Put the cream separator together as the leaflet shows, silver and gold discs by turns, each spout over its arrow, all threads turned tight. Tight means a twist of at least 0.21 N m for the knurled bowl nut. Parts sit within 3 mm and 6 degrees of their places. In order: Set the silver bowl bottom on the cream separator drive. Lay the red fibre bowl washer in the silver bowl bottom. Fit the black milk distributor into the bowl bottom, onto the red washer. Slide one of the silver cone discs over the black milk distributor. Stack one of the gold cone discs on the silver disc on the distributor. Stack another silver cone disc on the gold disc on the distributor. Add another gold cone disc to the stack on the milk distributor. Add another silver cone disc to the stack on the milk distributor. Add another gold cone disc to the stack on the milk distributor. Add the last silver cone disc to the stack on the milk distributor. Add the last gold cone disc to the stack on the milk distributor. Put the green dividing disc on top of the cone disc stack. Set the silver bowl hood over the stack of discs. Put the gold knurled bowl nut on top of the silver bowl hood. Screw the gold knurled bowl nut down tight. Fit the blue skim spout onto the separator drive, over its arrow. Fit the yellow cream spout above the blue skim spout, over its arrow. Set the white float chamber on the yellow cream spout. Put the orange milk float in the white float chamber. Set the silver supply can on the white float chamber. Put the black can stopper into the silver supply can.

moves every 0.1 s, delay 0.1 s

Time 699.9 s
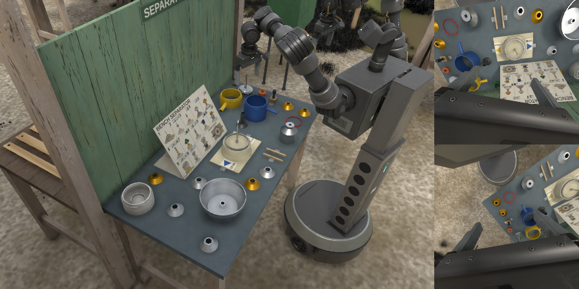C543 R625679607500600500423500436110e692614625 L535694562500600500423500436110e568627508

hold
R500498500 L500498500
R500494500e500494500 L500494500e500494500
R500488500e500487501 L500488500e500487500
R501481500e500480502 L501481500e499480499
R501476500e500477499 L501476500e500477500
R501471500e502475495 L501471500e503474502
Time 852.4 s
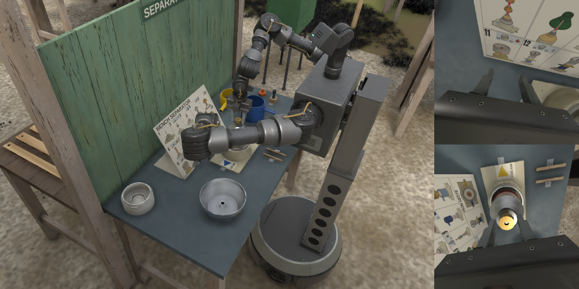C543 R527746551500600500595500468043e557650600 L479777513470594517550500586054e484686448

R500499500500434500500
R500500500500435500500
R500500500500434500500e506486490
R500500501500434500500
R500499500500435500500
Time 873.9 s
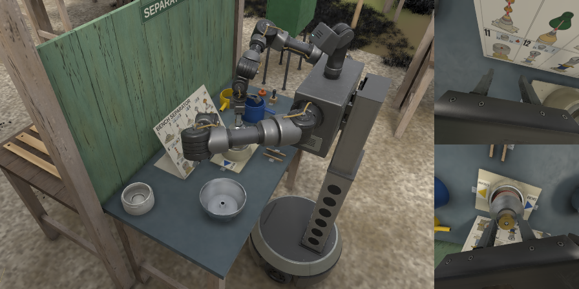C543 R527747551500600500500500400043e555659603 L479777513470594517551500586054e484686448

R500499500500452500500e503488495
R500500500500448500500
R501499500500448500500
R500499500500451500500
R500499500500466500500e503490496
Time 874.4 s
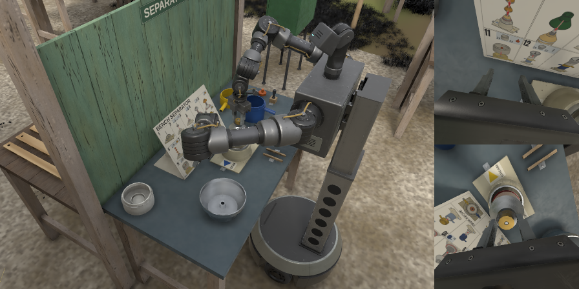C543 R527746551500600500572500431043e556655601 L479777513470594517550500586054e484686448

hold
R501500500500496500500
hold
hold
R500500501500501500460
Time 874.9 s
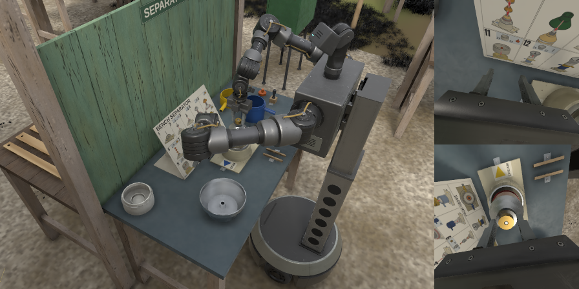C543 R527746551500600500586500448043e557652600 L479777513470594517550500586054e484686448

R500500500500501500460
R500500500500500500463
R500500500500500500500
R500500500500502500500
R500500500500507500500
R500500500500509500500
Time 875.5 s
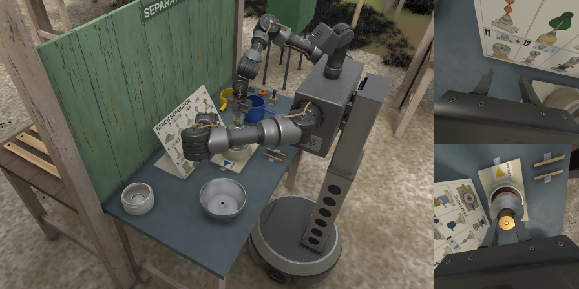C543 R527746551500600500585500448031e556652600 L479777513470594517550500586054e484686448

hold
hold
R500500500500502500500
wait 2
R500500500500501500512
hold
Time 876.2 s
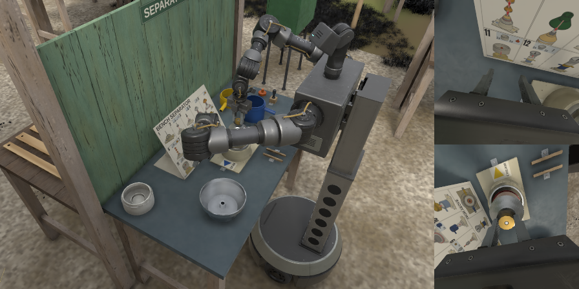C543 R527746551500600500581500442031e556653601 L479777513470594517550500586054e484686448

hold
hold
R501494500
R501481501500499500500
R501473505500495500500
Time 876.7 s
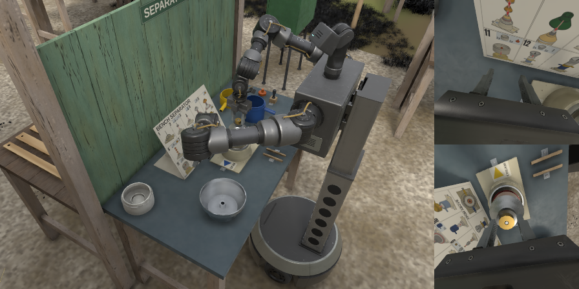C543 R527746551500600500581500441043e556652601 L479777513470594517550500586054e484686448

R503474514500489500500
R505485523500481500500
R506497532500473500500
R507507537500467500500e512493527
R507510539500464500500
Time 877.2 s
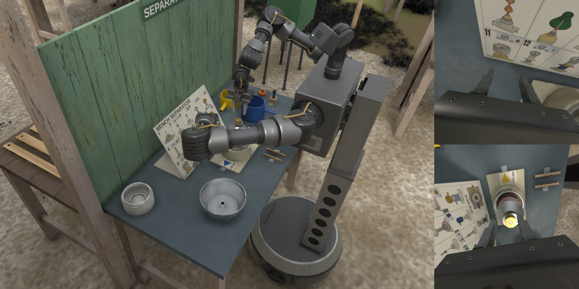C543 R529737559500600500592500462043e561645607 L479777513470594517550500586054e484686448

R508510539500462500500
R508510540500461500500
R508510540500461500500
R508510540500462500500
R508510539500462500500e515497523
